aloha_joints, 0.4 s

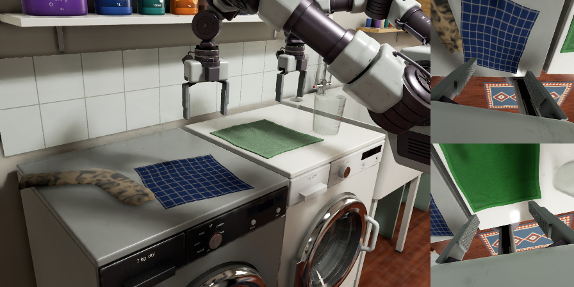R joints 123 11 -125 75 -72 38 150, 586 -121 1033, 0 0 -100, 0 -100 0, 104. L joints 132 30 -134 87 -72 36 124, 548 285 1050, 0 0 -100, -24 -97 0, 100. Torso joints 679. Camera -208 910 1345, 70 -61 -36, -65 -76 3
[2.309, 0.529, -2.346, 1.521, -1.256, 0.634, 2.170, 0.96, 2.144, 0.185, -2.177, 1.307, -1.254, 0.663, 2.626, 1.00, 0.679]

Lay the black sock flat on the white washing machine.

[2.270, 0.585, -2.425, 1.448, -1.224, 0.615, 1.754, 0.93, 2.144, 0.185, -2.177, 1.306, -1.254, 0.663, 2.626, 1.00, 0.679]
